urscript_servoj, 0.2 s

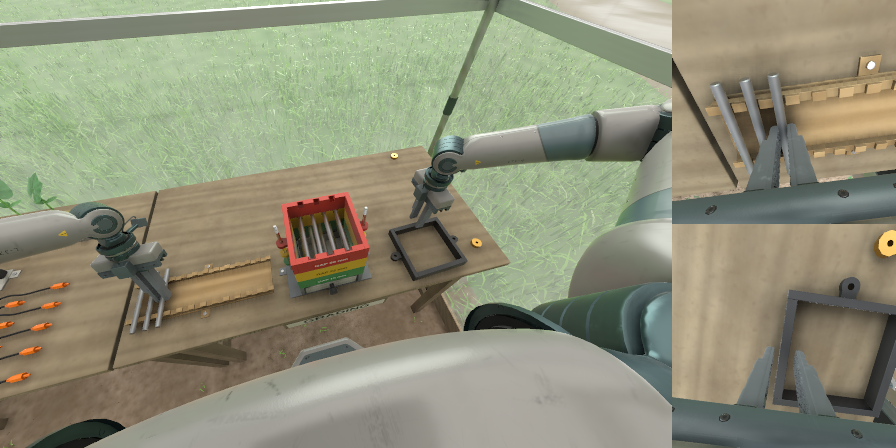R joints 97 65 -123 119 -102 65 -37, 478 -385 57, 0 -1 -100, -100 -5 0, 28. L joints 90 61 -121 107 -85 74 -137, 432 407 26, -34 0 -94, 1 -100 0, 11. Torso joints 765. Base. Camera 125 -18 658, 55 -14 -82, -25 -97 0
servoj([1.6870, 1.1308, -2.1521, 2.0746, -1.7750, 1.1355, -0.6445]) # right
rq_move(200) # right
servoj([1.5733, 1.0684, -2.1205, 1.8649, -1.4756, 1.2932, -2.3996]) # left
rq_move(234) # left
set_torso([0.765])
set_base([0.000, 0.000, 0.0000])

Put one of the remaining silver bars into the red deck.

servoj([1.5767, 1.0697, -2.1191, 1.8692, -1.4741, 1.2971, -2.3970]) # left
rq_move(255) # left
set_base([0.000, 0.000, 0.0001])
